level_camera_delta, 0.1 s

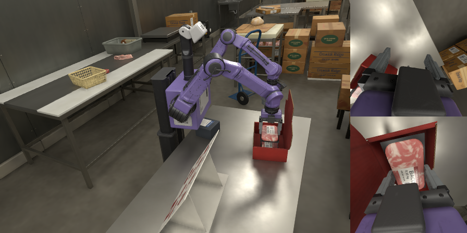R 411 759 1090, -1 100 0, -95 -1 30, 80. L 526 750 1411, 0 100 0, 97 0 25, 94. Base. Camera 883, -6 49 87, 99 12 0

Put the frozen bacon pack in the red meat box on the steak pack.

R514532531500499500495 L500500500
